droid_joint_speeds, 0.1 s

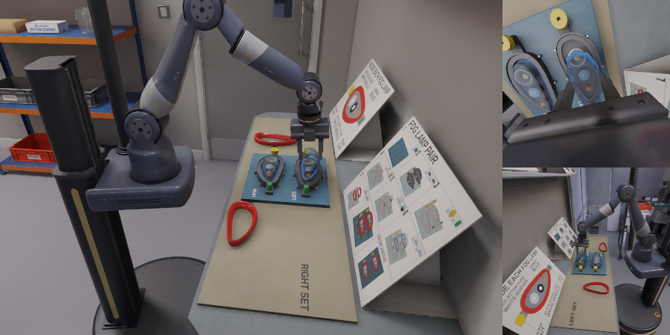R joints 6 37 84 4 52 -85, 552 -41 101, 11 4 -99, 97 -23 10, 49. Torso joints 542. Base. Camera 307 -953 625, 6 85 -52, 100 -7 -1

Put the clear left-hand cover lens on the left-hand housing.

[-0.11, 0.08, 0.01, 0.00, -0.08, 0.02, 0.61, 0.000, 0.000, 0.000, 0.00]
